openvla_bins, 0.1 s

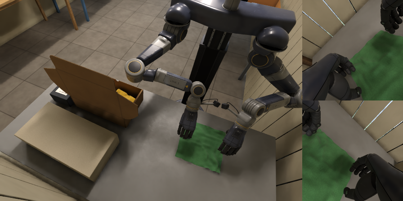R 191 160 868, -3 59 81, -27 78 -57, 42, tips 15 18 124, 21 76 125, 4 76 126, -13 76 122, -28 78 109. L 358 221 834, -4 58 81, 54 -67 50, 42, tips 15 -18 124, 21 -75 125, 4 -75 125, -13 -76 121, -28 -77 109. Base. Camera 1642, 4 -59 -81

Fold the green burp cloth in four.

128 133 133 127 128 128 113 128 128 128 128 128 128 128 128 128 128 128 128 128 128 128 129 133 133 128 126 128 113 128 128 128 128 128 128 128 128 128 128 128 128 128 128 128 128 128 128
